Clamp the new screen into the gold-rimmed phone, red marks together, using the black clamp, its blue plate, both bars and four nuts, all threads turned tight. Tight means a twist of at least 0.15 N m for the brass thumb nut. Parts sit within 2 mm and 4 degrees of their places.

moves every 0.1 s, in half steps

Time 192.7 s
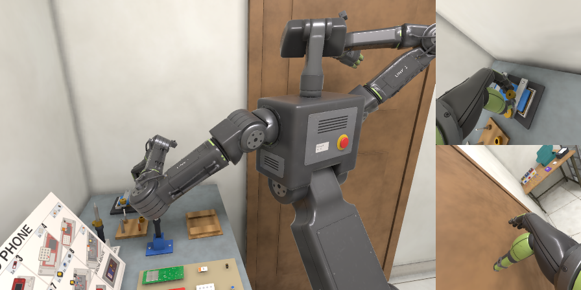C518 R628500530510515598597519487096t515488623i521606624m504606625r487607622l472604602e668491465 L420623491500600499590500456018t515469624i524437626m506436625r490459557l478459552e451590406

L410490533499464502500
L414498533501470503500r499499499
L430506527501480503500
L449512518
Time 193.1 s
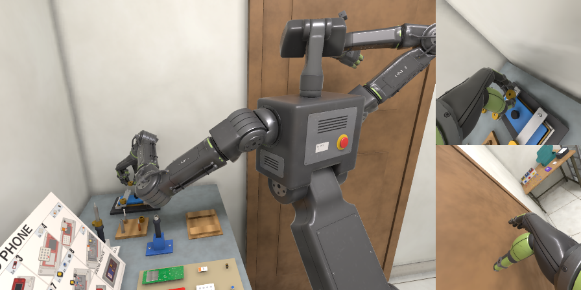C518 R628500531510515598597519487096t515488623i521606624m504606625r487607622l472604602e668491465 L402623498500600499597500477018t515469624i524437626m506436625r490458556l478458551e450591422

L473516510501498503500
L492516503
L500508500
hold
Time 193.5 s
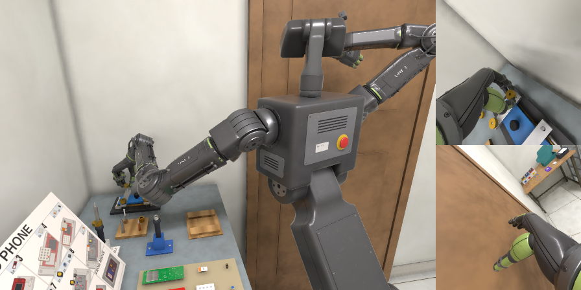C518 R628500531510515598597519487096t515488623i521606624m504606625r487607622l472604602e668491465 L398626499499600499598501478018t515469624i524437626m506436625r490458556l478458551e451592424

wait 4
L503498499
hold
hold
hold
L504498497500498500500
